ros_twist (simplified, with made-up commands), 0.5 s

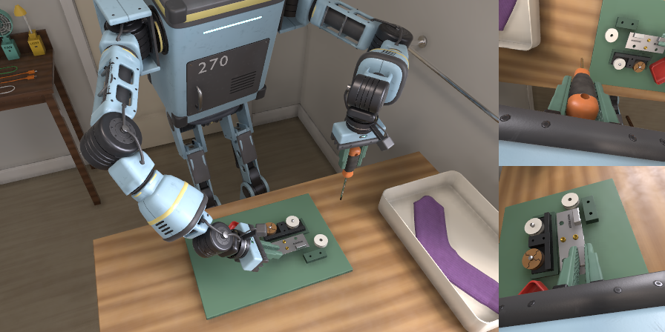R 547 -120 56, 15 75 -65, 98 -20 0, 10. L 521 112 246, -1 0 -100, -28 -96 0, 31. Base. Camera 993 -451 942, -61 35 -72, 51 86 -1

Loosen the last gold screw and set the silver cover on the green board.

right_twist: {linear: {x: 0.002, y: 0.000, z: -0.012}, angular: {x: 0.00, y: 0.00, z: -0.01}}
right_gripper: {position: 0.000}
left_twist: {linear: {x: 0.010, y: 0.030, z: 0.003}, angular: {x: 0.00, y: 0.00, z: 0.00}}
left_gripper: {position: 0.000}
cmd_vel: {linear: {x: 0.000, y: 0.000}, angular: {z: 0.000}}
